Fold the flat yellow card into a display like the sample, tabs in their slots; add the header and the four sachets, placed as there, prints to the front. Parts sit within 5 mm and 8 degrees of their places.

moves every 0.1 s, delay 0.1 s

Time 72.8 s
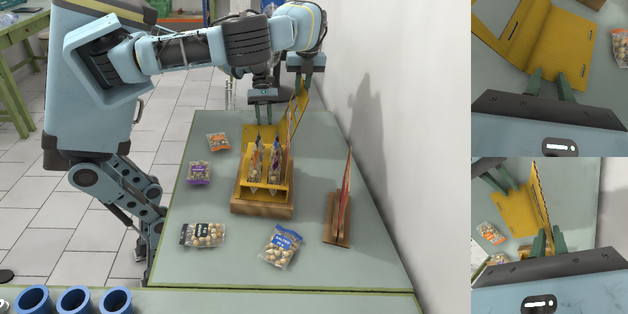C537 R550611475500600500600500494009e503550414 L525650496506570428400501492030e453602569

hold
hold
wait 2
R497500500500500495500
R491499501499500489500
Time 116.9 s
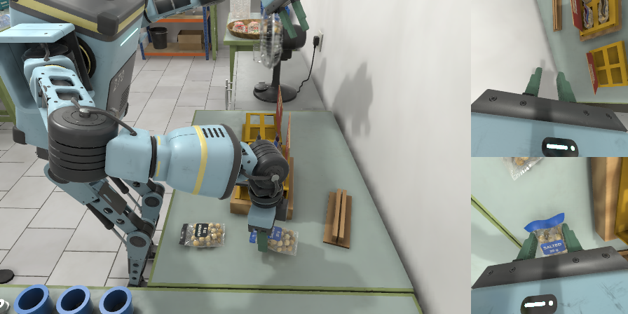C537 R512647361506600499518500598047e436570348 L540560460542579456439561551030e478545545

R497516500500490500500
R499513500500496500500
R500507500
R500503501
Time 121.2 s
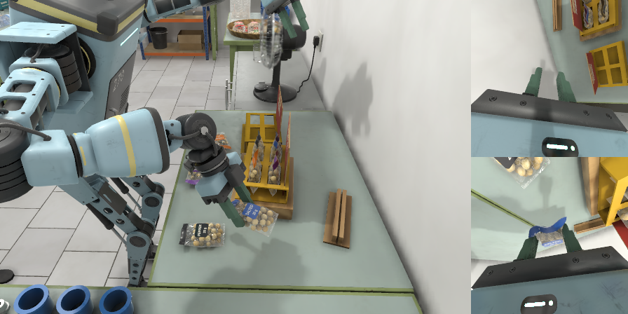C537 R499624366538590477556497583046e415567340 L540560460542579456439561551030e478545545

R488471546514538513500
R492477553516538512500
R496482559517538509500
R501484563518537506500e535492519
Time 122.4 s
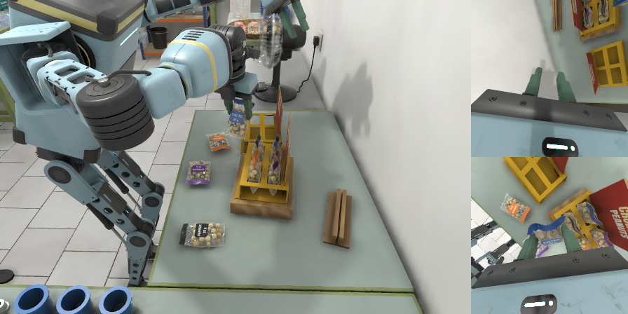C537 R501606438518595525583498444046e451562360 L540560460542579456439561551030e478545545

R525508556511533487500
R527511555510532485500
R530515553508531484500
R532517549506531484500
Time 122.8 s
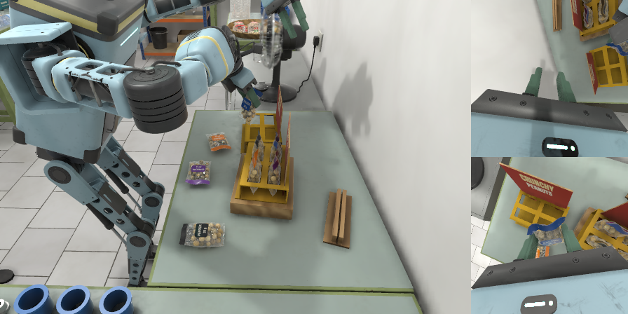C537 R513610465550584522541499409045e468565382 L540560460542579456439561551030e478545545

R532520545504529485500
R530520540503526486500e519518569
R524516530501520488500
R516511519500514492500
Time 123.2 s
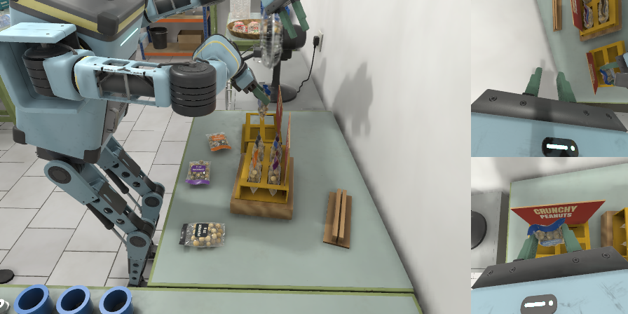C537 R526619483570571501502500400045e476572410 L540560460542579456439560551030e478545545

R508506508500507495500
R503502502
hold
hold
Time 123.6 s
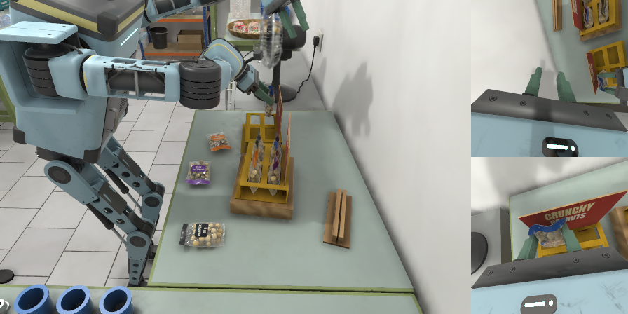C537 R529621487574567494492500400045e477574415 L540560460542579456439561551030e478545545

hold
hold
R501502500501500497500
R502504501502500494500
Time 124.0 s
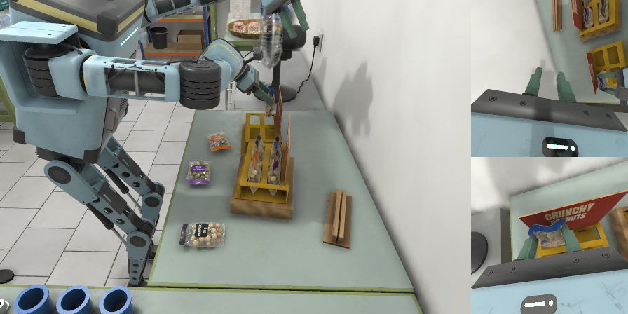C537 R529621487575566494492500400045e477575414 L540560460542579456439561551030e478545545

R501509502502500493500
R501514502501499493500
R501520501501499495500
R501523500e499512502
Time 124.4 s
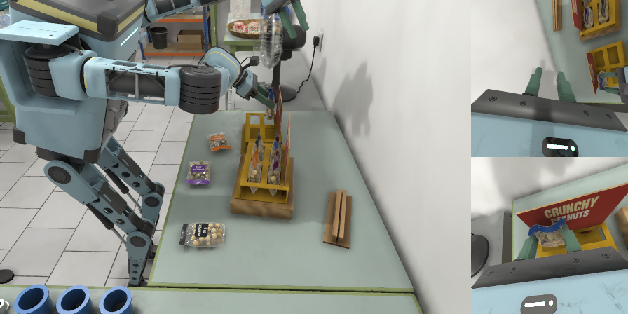C537 R530626488581559497493503400045e476580415 L540560460542579456439561551030e478545545

R500523500e499510504
R500521500e498510504
R500514500e498508502
R500509500e499505502
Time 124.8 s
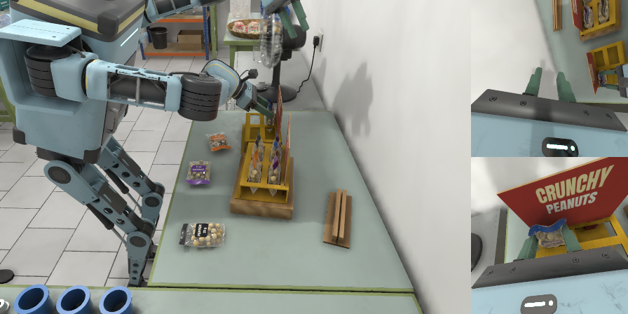C537 R530634487581558497493504400045e476583416 L540560460542579456439561551030e478545545

R499505500500500500500
R500501500
hold
hold
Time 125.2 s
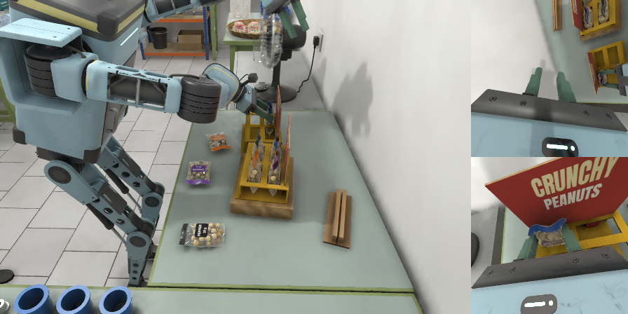C537 R530637488581558497493504400045e475584416 L540560460542579456439561551030e478545545

hold
R499501500
R498501501
R498501501
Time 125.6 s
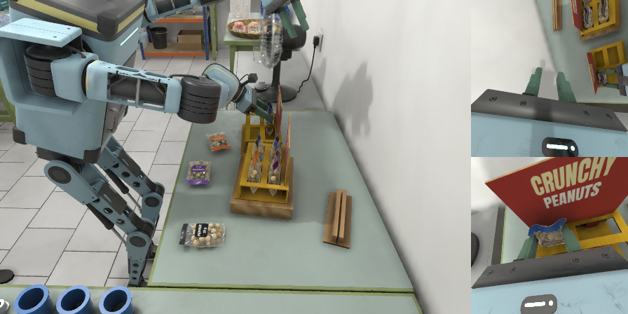C537 R529637487581558497493504400045e475584416 L540560460542579456439561551030e478545545

hold
hold
hold
hold
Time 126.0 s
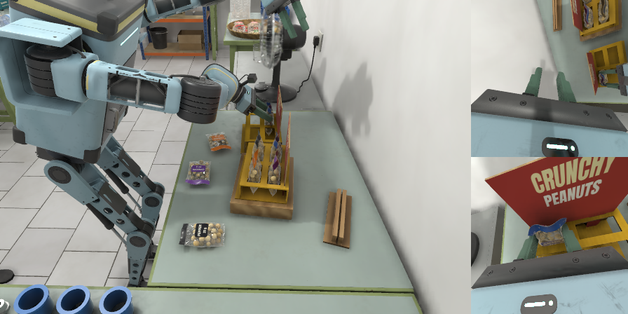C537 R529637488581558497493504400045e475585416 L540560460542579456439561551030e478545545

hold
hold
hold
hold
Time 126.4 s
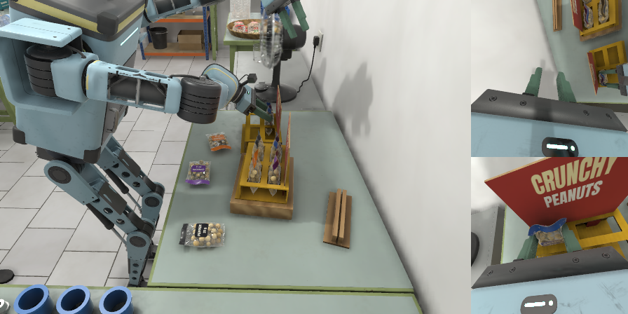C537 R529637488581558497493504400045e475585416 L540560460542579456439561551030e478545545

R499499500500500500529
hold
R499499500
R499499500
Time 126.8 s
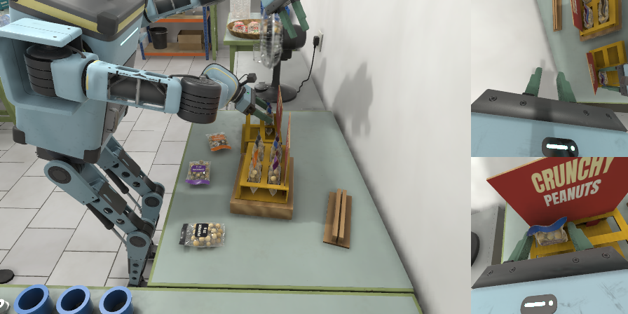C537 R529637488581558497493504400074e475585416 L540560460542579456439561551030e478545545

R496497500
R491494500
R482488500
R474484500500501502500e502492498
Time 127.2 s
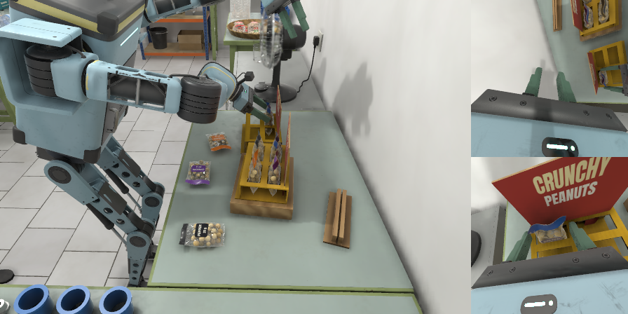C537 R524634488581558497493504400074e475584415 L540560460542579456439561551030e478545545

R469486496501504510500e502491497
R466492490503508519500e500495493
R464499481505513529500e498502486
R462505473508516537500e496509479
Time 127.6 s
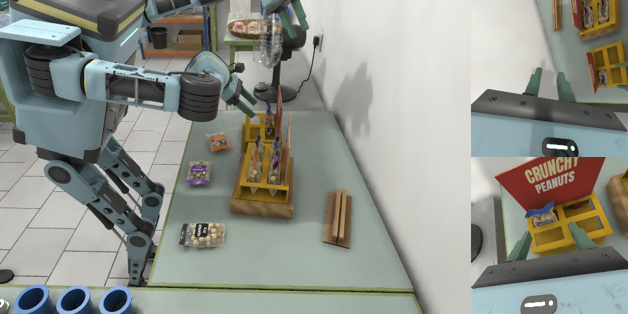C537 R510630484563577492481505402074e476582412 L540559460542579456439561551030e478545545

R460507467511518540500e492514468
R458506462514520539500e487518459
R458505458517522537500e480522448
R459506454518523535500e471524440
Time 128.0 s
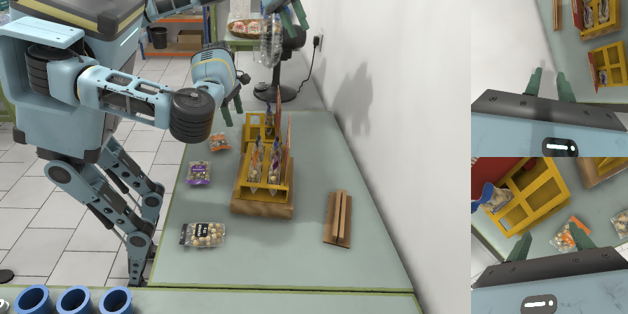C537 R493632468511599499451505413074e470589394 L540560460542579456439561551030e478545545

R462505452519522530500e461522435
R464504451520523525500e451518433
R466505450519523521500e442512433
R470505450519524518500e435503436
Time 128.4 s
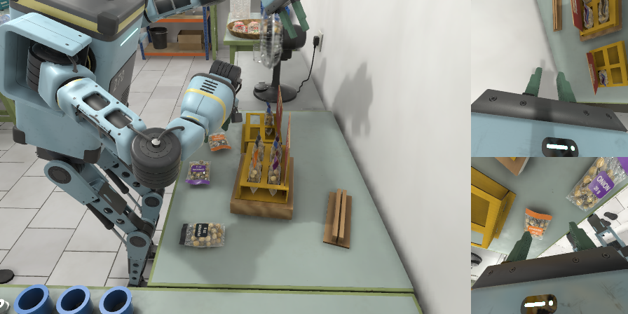C537 R477634447478593530424503435074e450597366 L540560460542579456439561551030e478545545

R474507450518525514500
R479508449516526510500
R487510450513528507500
R494512453510528505500
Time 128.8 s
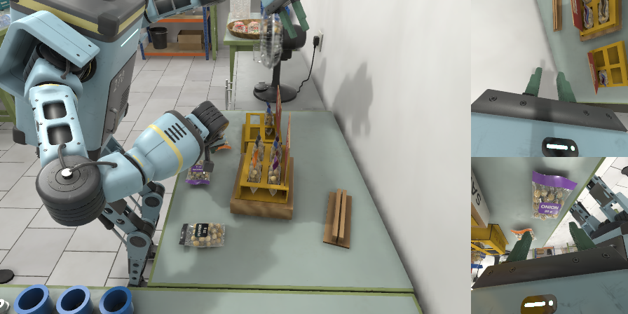C537 R469636428480580557406502465074e426593348 L540560460542579456439561551030e478545545

R499512463506524503500
R503509476503517501500
R503505489501509500500
hold
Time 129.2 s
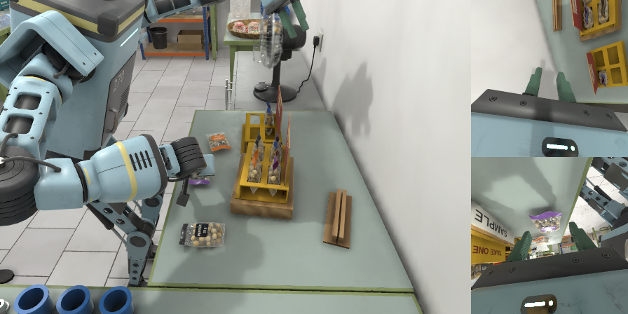C537 R468641415497574567400500496074e407582339 L540560460542579456439561551030e478545545

hold
hold
R500500500
R500501501500500500513
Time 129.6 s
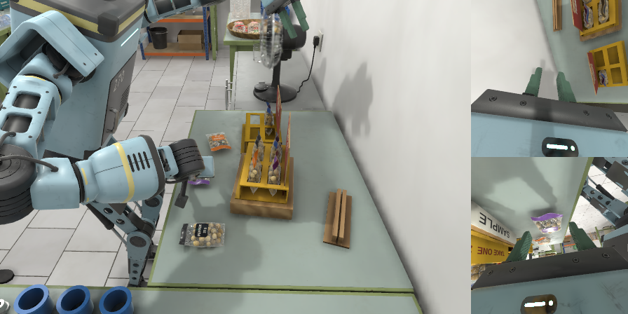C537 R468641415498574567400500497074e406581339 L540560460542579456439561551030e478545545

R501503504500501500500
R501507508500502500500
R500512513500503500500
R500516516
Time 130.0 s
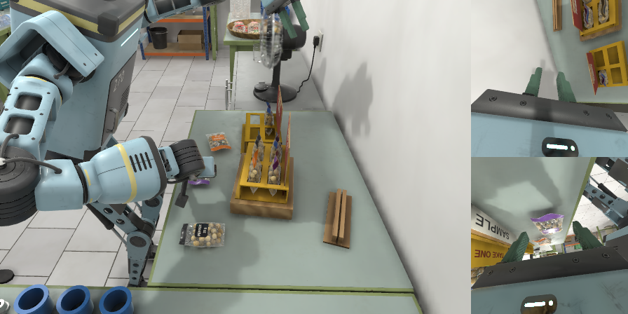C537 R469644418500574567400500499087e407583339 L540560460542579456439561551030e478545545

R500517517500501500500
R501516515
R500512511
R500507507
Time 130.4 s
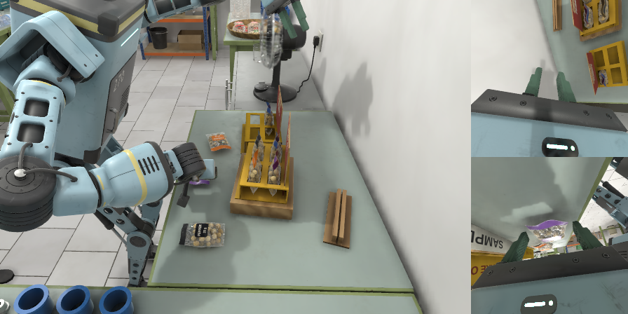C537 R469650424500574567400500500087e410589341 L540560460542579456439561551030e478545545

R500503503
hold
hold
R500500500500500500460
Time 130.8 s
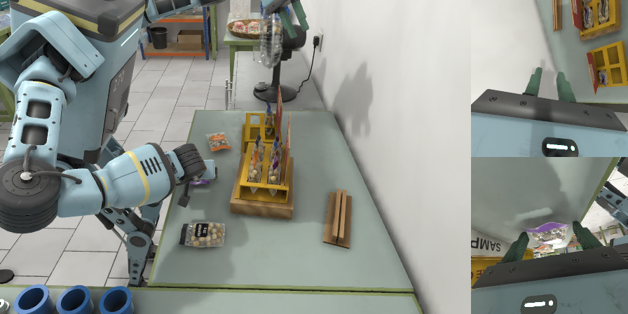C537 R469651425500574567400500500087e411590342 L540560460542579456439561551030e478545545

hold
hold
hold
hold
